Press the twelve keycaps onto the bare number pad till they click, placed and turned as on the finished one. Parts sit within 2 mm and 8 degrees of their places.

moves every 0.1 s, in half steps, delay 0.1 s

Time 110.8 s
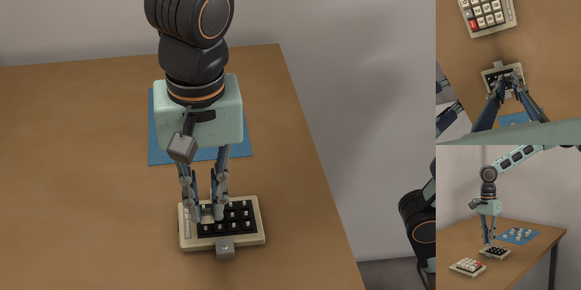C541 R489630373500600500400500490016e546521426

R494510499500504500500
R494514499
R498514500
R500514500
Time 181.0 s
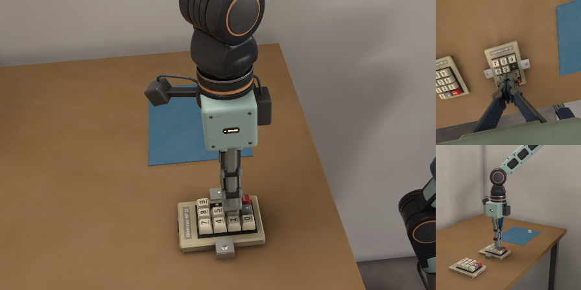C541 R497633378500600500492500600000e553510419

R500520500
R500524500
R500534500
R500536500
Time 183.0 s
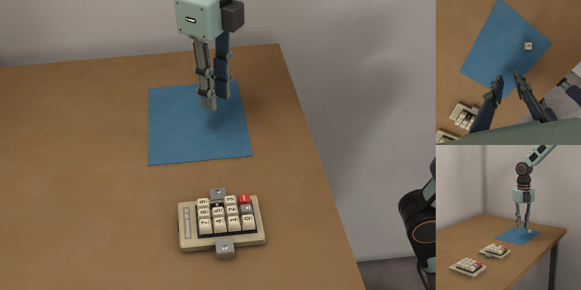C541 R492630439500600500560500580027e558504445

R495522579502528500500
R495516555500520502500
R497508525
R499502508502502500500
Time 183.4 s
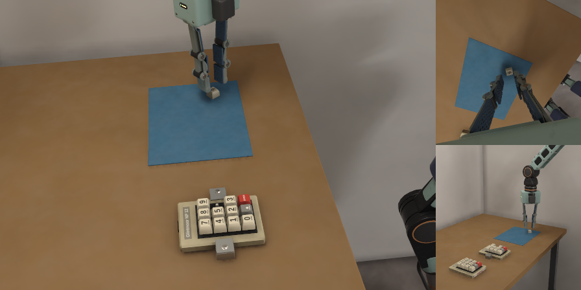C541 R491635456500600499576500565027e557508452

hold
hold
R502512500500500500496
R502524498
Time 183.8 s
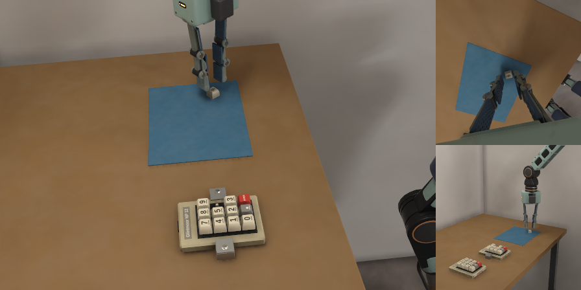C541 R490635457500600500576499564027e556508452

R500524498
R500512500
R500504500
R500502500
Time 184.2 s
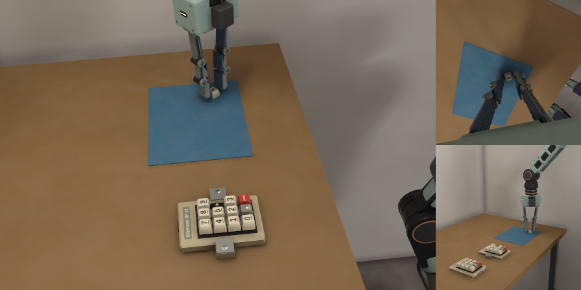C541 R491639457501600500577499564027e555511452

R500502500500500502487
R500500500
R500500500500500500500
R500498500
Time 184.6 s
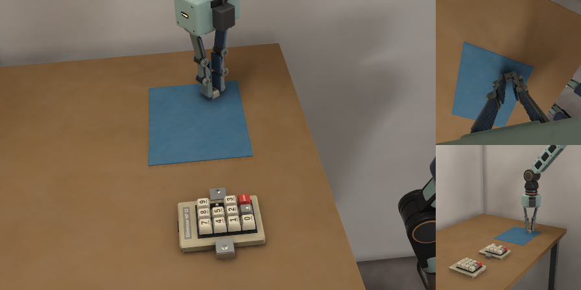C541 R491639457500600500577500564015e555510452

R500486500
R499470496500498500495
R499466480500482500500e514482502
R500470458500460500500
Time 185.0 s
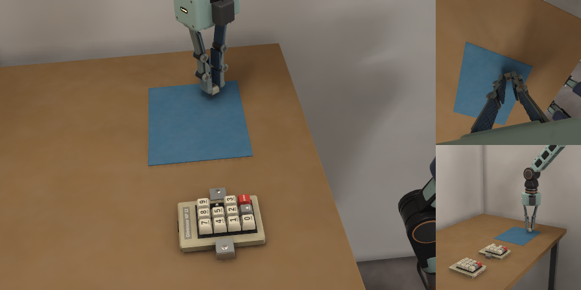C541 R490636457500600500576500565015e556509451

R501474431500432500500
R501474405500408500500
R502480397500400500500
R502482397498400498500
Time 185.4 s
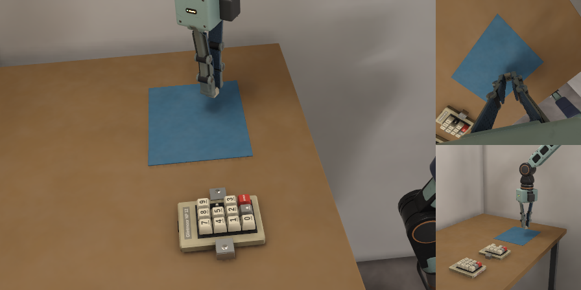C541 R491629440500600501529500596015e558505448

R502486395498398498500
R502492397500400500500
R500496397498400502500
R502500397498400500500e480522485
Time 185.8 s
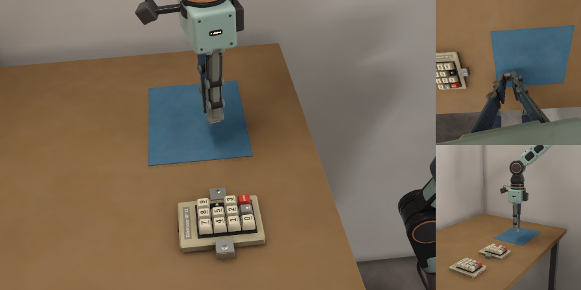C541 R491627420500600500463500593015e557506445

R502504395498398500500e475530483
R502508395498398500500e472534476
R501512403498406502500e474534471
R501512417498418502500e476532473
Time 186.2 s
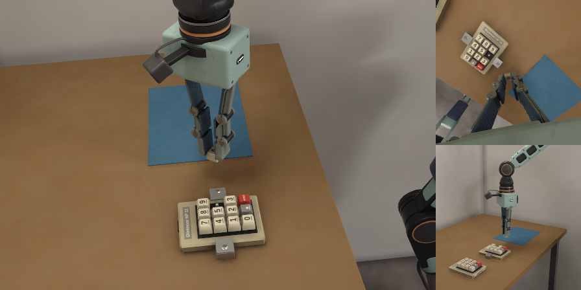C541 R492628395501600500406501534015e551513438

R502510437498436502500e481528478
R502508455498458500500e488520484
R503506477500480500500e493512491
hold
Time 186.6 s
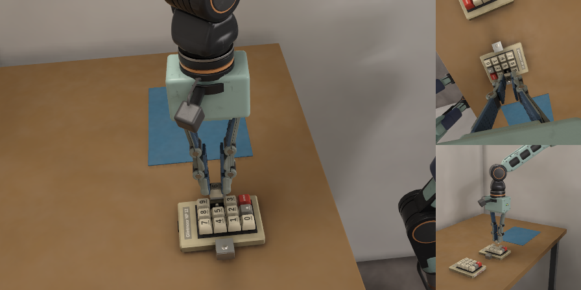C541 R492630383500600500400500493015e548518434

hold
R498498502498500500500
hold
R500500500500500500500
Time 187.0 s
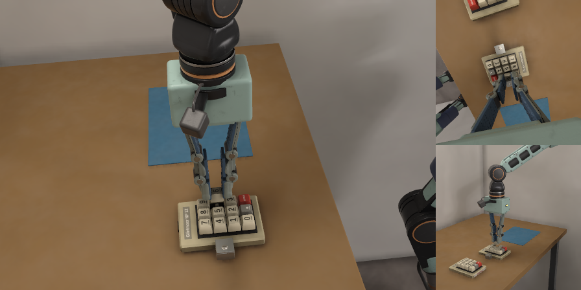C541 R492630383500600500400500492015e548518435

R500502500
R500510500
R500518502502498500500
R500518502
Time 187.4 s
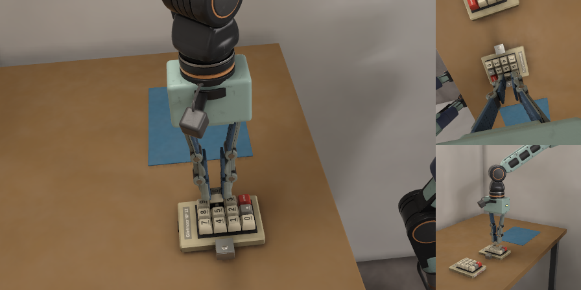C541 R492631383500600500400500492015e548518435

R500514500
R502508500
R502504500500500500510
R500500500500500500507
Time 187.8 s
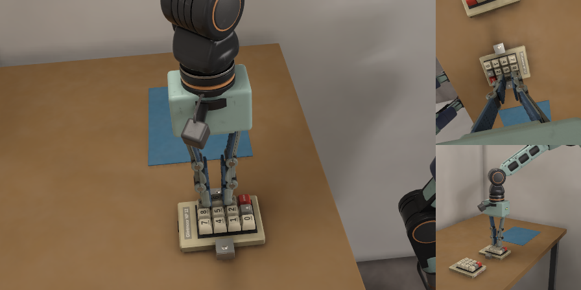C541 R492634383500600501400500491015e547520434

hold
R498502500
hold
hold
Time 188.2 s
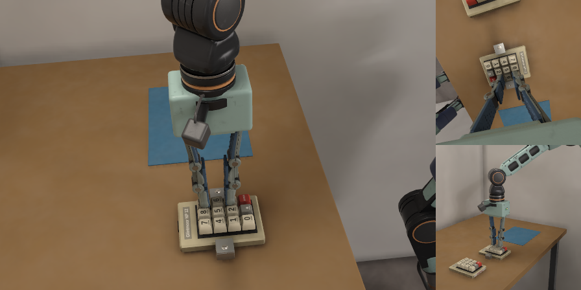C541 R492634383500600501400500491022e547520434

R500496500
R500490500500500500478
hold
hold
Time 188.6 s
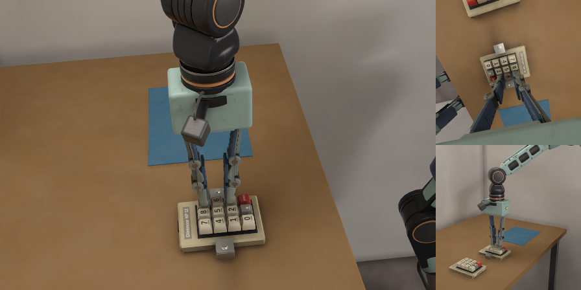C541 R492633383500600501400500491021e547519434

hold
hold
hold
hold
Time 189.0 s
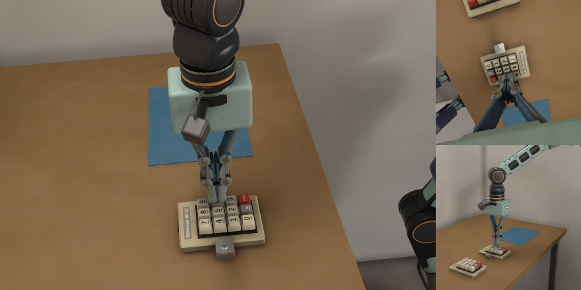C541 R492633383500600501400500491000e547519434

R500504498
R500510498
R500516500
R500520500
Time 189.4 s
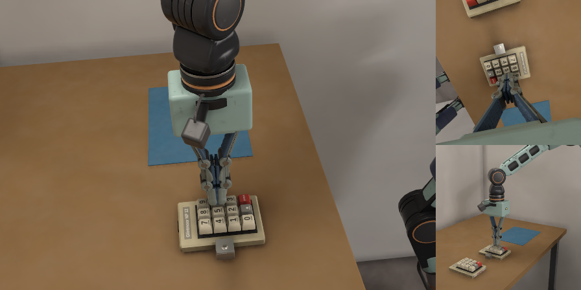C541 R492634383500600501400500491000e547520434

R500524500
R500534500
R500536500
hold
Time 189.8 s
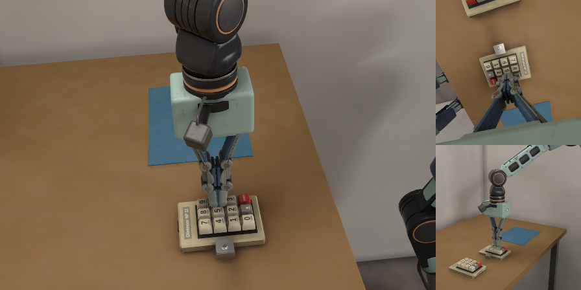C541 R492635383499600500400499491000e546520433

hold
R498508500
R500480498500500498540
R502446486500500500540
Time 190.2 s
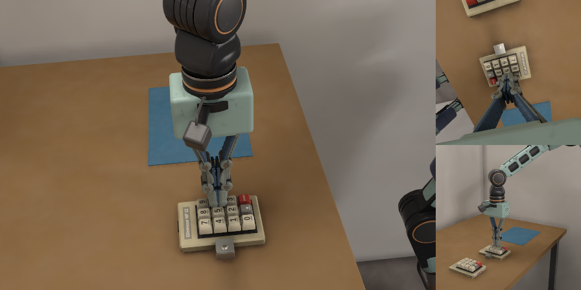C541 R492634383500600500400500491000e546520434

R508420473500500500540
R513420464500500500540
R511432464500500500540
R510454472500500500540
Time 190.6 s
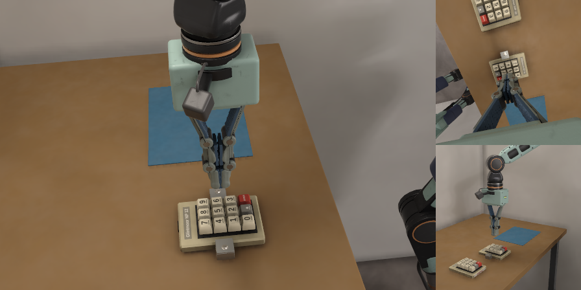C541 R494619377500600500400500491001e551513432

R507470481500500498540
R503486492500500498540
R499496496500500500540e498504502
R500500500500500500540
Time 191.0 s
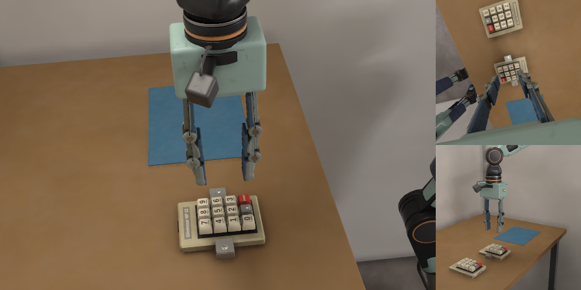C541 R495613373500600500400500491053e553510430

R500502500500500500530
hold
hold
hold
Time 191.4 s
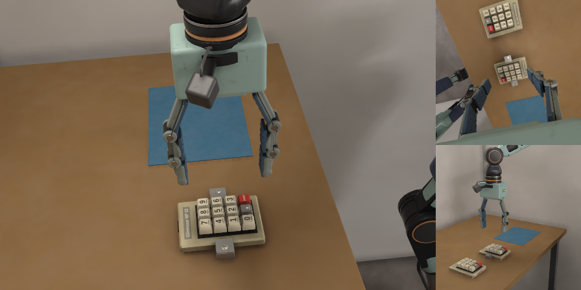C541 R495613373500600500400500491090e552510430

hold
hold
hold
hold
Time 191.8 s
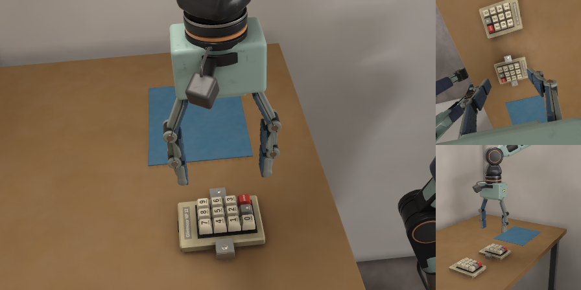C541 R495613373500600500400500491090e552510430

hold
hold
hold
hold
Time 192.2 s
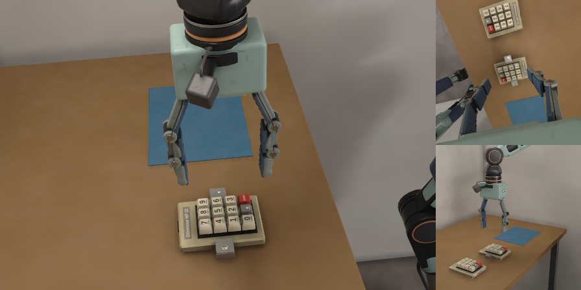C541 R495613373500600500400500491090e552510430

done
